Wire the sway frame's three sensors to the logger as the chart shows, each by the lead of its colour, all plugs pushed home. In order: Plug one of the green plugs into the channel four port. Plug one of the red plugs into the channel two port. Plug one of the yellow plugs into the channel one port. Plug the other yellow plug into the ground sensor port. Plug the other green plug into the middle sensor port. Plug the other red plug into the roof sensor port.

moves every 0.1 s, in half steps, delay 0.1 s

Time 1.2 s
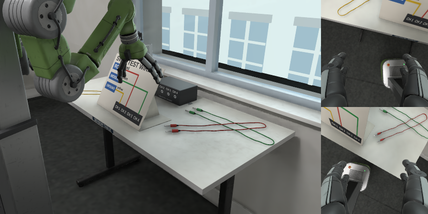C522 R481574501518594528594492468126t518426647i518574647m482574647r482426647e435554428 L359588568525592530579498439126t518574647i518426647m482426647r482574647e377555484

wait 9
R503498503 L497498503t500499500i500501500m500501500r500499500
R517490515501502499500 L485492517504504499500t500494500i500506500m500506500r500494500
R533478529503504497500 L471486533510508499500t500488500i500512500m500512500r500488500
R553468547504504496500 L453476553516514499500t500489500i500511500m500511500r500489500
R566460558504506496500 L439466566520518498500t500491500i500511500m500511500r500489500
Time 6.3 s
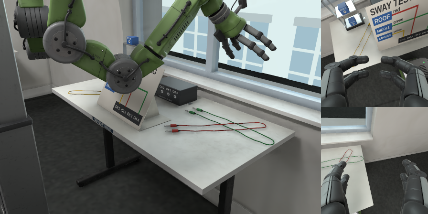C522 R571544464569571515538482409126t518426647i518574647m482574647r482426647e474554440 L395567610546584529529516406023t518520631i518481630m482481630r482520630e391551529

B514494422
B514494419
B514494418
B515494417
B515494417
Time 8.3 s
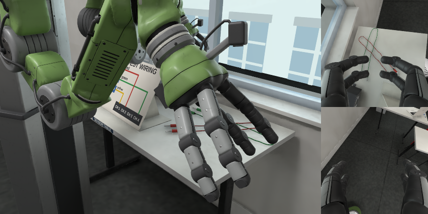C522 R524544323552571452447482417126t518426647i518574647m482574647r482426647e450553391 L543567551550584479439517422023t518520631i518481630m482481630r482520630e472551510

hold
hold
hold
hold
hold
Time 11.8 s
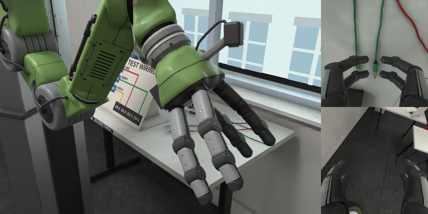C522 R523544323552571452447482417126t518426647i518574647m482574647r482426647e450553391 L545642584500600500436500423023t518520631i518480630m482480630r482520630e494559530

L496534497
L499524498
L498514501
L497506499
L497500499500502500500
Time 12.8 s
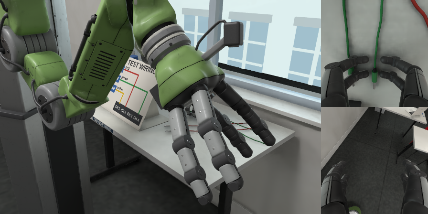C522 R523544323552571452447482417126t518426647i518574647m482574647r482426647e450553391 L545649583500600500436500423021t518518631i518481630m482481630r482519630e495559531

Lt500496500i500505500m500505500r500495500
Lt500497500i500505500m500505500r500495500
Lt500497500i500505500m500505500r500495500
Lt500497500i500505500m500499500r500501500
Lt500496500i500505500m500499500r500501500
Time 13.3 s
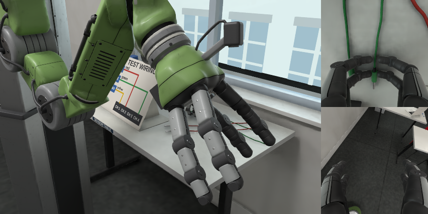C522 R523544323552571452447482417126t518426647i518574647m482574647r482426647e450553391 L545649583500600500436500423006t518511631i518490630m482487631r482513631e495559531

Lt500496500i500505500
Lt500496500i500505500
Lt500496500i500505500
Lt500495499i500506499
Lt500499498i500502498m500501499r500499499
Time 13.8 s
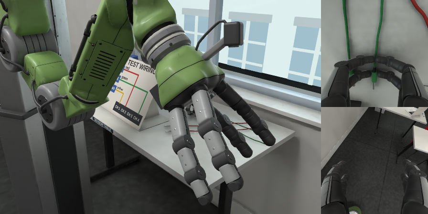C522 R523544323552571452447482417126t518426647i518574647m482574647r482426647e450553391 L545649583500600500436500423000t518508632i518493632m482486631r482514631e495559531

Lt500494494i500510493m500509495r500491495
Lt500489492i500517488m500517491r500484491
Lt500485489i500521484m500520487r500480487
Lt500486490m500519488r500481488
Li500520485
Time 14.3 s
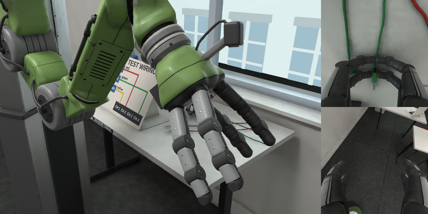C522 R523544323552571452447482417126t518426647i518574647m482574647r482426647e450553391 L545649583500600500436500423000t518508631i518495630m482489629r482512629e495559531

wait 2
L499492498
L499484498
L497478499
L496472500
L489462501504506503500
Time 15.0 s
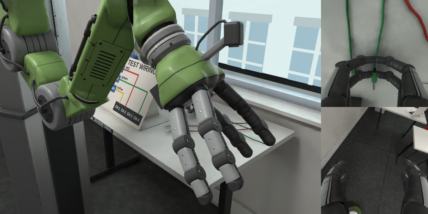C522 R523544323552571452447482417126t518426647i518574647m482574647r482426647e450553391 L545646583500600500436500424000t518508631i518495630m482489629r482512629e494559531

L480456504508514507500
L464462509515524515500
L447472511522534522500
L439482513523544529500
L436490517523550533500
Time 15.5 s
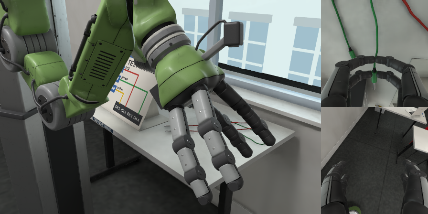C522 R523544323552571452447482417126t518426647i518574647m482574647r482426647e450553391 L534636587487598517418499443000t518508631i518495630m482489629r482512629e488563522

L435496520520550537500
L437498519518550540500
L442498519513550543500
L443500518508548544500
L449498519505546545500
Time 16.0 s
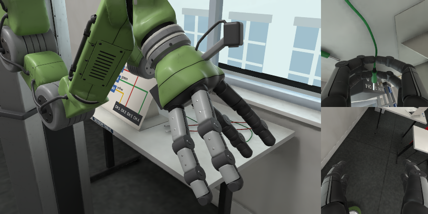C522 R523544323552571452447482417126t518426647i518574647m482574647r482426647e450553391 L519635592469586540405475481000t518508631i518495630m482489629r482512629e483566517

L452498520500546546500
L457496522494546547500
L461496520490544549500
L465496524489542550500
L469500526487540546500
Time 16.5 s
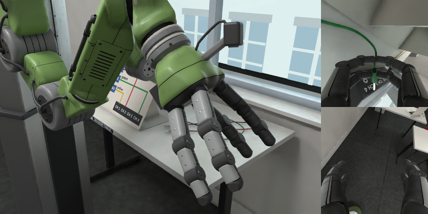C522 R523544323552571452447482417126t518426647i518574647m482574647r482426647e450553390 L506634600453569554430433525000t518508631i518495630m482489629r482512629e481567515

L476506527486534540500
L485512527487530535500
L491518525490522524500
L496520523493514513500
L498512513
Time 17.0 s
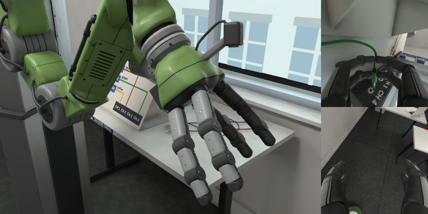C522 R523544323552571452447482417126t518426647i518574647m482574647r482426647e450553390 L502638607448562560459421546000t518508631i518495630m482489629r482512629e485566520

L499504503500502500500
hold
hold
L504500503
L509502509498502501500
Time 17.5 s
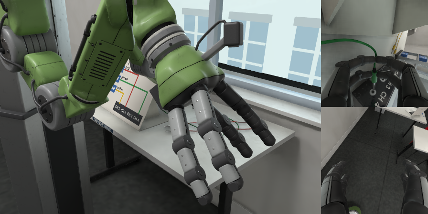C522 R523544323552571452447482417126t518426647i518574647m482574647r482426647e450553391 L503639608449561560460421547000t518508631i518495630m482489629r482512629e486566521

L512502509
L510500510
L510498510
L510498510
L510498510
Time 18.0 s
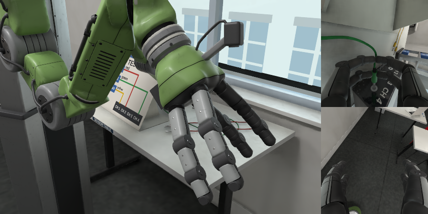C522 R523544323552571452447482417126t518426647i518574647m482574647r482426647e450553390 L506639610449562560461421547000t518508631i518495630m482489629r482512629e489564524

L511498512
L514494513
L518492515
L516496516
L520494519
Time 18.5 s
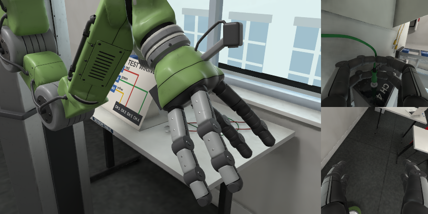C522 R523544323552571452447482417126t518426647i518574647m482574647r482426647e450553390 L508639613448561560462421548000t518508631i518495630m482489629r482512629e494562529

L522492520
L521494521
L516494516
hold
hold
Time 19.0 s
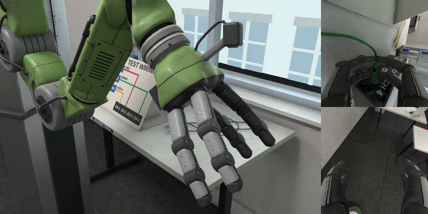C522 R523544323552571452447482417126t518426647i518574647m482574647r482426647e450553390 L510639614449562560461421548000t518508631i518495630m482489629r482512629e496560531

L506496506
L497498499
L496498497
L494500497
hold
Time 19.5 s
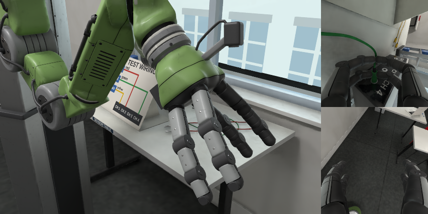C522 R524544323552571452447482417126t518426647i518574647m482574647r482426647e450553391 L510639614449562560461421548000t518508631i518495630m482489629r482512629e495561530

hold
L497498499
L500498500i500520486r500482489
Lt500492493i500512491m500513493r500487493
Lt500503497i500498497m500501498r500498498
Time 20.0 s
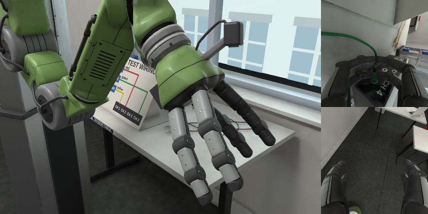C522 R523544323552571452447482417126t518426647i518574647m482574647r482426647e450553391 L510639614449562560461421547000t518508631i518495630m482489629r482512629e495561530

L498500501t500511500i500487500m500493501r500507501
L498500501t500512501i500485501m500492501r500508501
Lt500509501i500487501m500492501r500508501
Lt500503500i500494501m500496501r500504501
Li500499500m500499500r500501500
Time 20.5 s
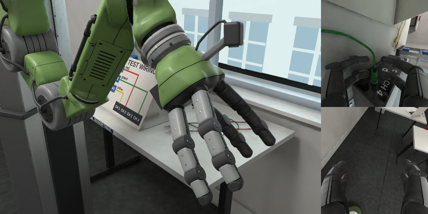C522 R523544323552571452447482417126t518426647i518574647m482574647r482426647e450553391 L510639614449562560461421548024t518520631i518480630m482480631r482520631e495561530

Lt500499500r500499500
Li500501500
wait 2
L503494496
L507490492
L508486486
L511482483
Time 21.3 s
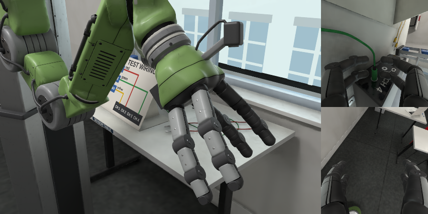C522 R523544323552571452447482417126t518426647i518574647m482574647r482426647e450553391 L512637613449562560461421548023t518519631i518481630m482480630r482519630e495561528

L513478474503494494500
L514476467508486486500
L508482466515478478500e484516472
L502490467522472470500e480518472
L496498468525466463500e478514473
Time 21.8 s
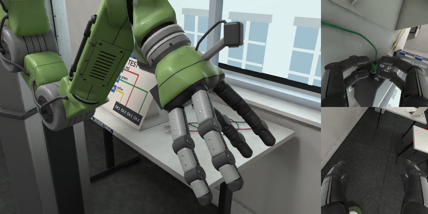C522 R523544323552571452447482417126t518426647i518574647m482574647r482426647e450554390 L515633605450563559445424535023t518519631i518481630m482480630r482519630e492564523

L493500472526460460500e478510478
L492504473525458459500
L491506475524458457500
L491506475524458457500
L491506475522456458500
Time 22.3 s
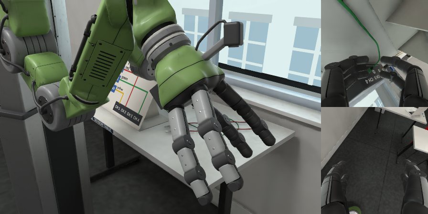C522 R523544323552571452447482417126t518426647i518574647m482574647r482426647e450554390 L513634597455569556413453488023t518519631i518481630m482480630r482519630e484568515

L492506477522456458500
L493506479521454459500
L497504479519454460500
L497502479517454461500
L499502478514452460500
